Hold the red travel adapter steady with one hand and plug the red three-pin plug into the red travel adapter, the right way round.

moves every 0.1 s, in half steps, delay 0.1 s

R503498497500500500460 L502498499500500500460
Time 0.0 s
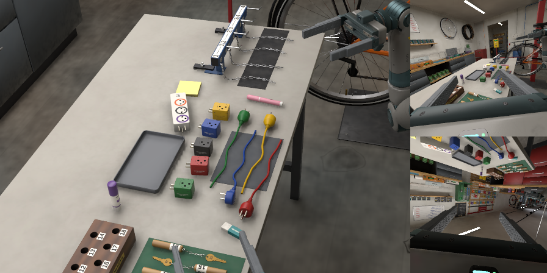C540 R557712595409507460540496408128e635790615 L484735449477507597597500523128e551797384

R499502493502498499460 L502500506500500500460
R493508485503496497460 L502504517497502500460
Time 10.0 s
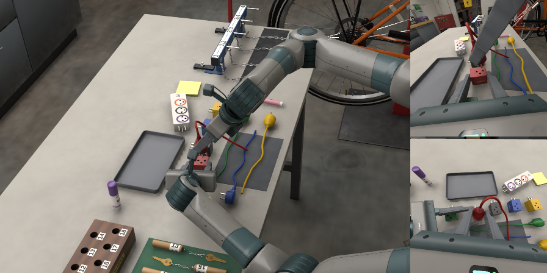C540 R476773567452582530553500585035e556727616 L475789565510547588599500489049e533778454

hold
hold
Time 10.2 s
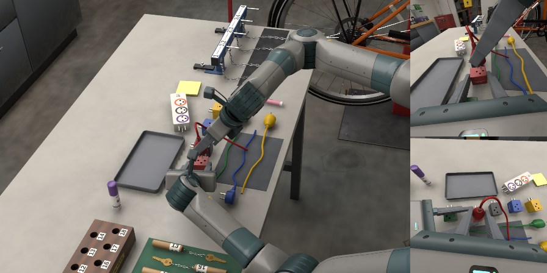C540 R476774567451582531553500585035e556728616 L475789565510547588599500489049e533778454

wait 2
R503496497503500503500
R503496497505498509500
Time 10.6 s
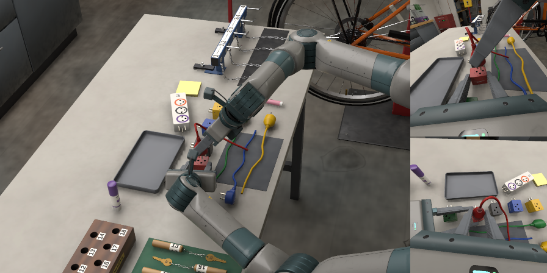C540 R476775567451582531553500585035e556728616 L475789565510547588599500489049e533778454

R502496499509498516500
R502496499513496521500
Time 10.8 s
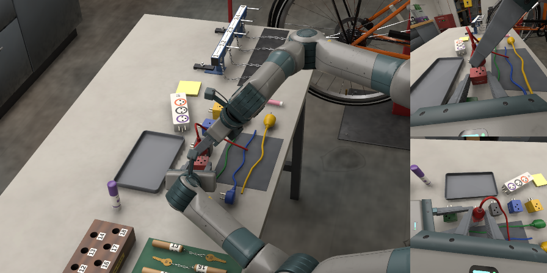C540 R476774567449580532552500585035e556728617 L475789565510547588599500488049e533778454

R502496499511498519500
R502496499510498515500
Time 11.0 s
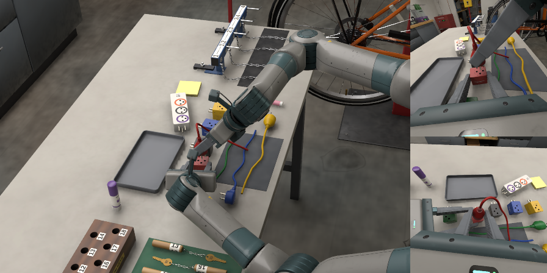C540 R476774567444575534552500586035e557729617 L475789565510547588599500489049e533778454

R502496499506500510500
hold
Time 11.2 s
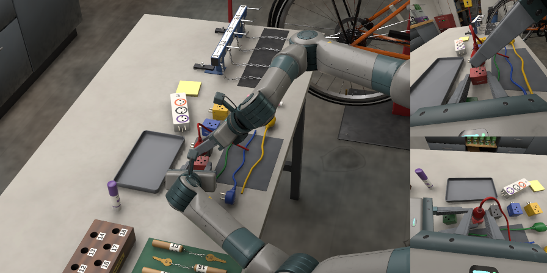C540 R476774567440572536551500586035e557730617 L475789565510547588599500489049e533778454

hold
hold
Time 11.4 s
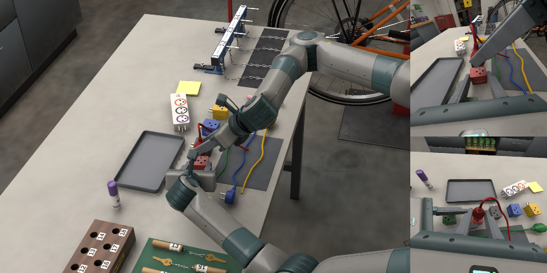C540 R476774567439571536551500586035e557730617 L475789565510547588599500489049e533778454

hold
R500502497
R500508497502498499500
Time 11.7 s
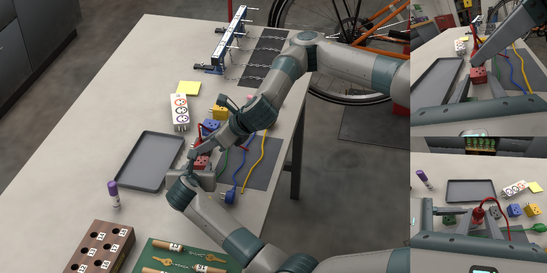C540 R476774567439571536551500586035e557730617 L475789565510547588599500489049e533778454

R500512497
R502512499
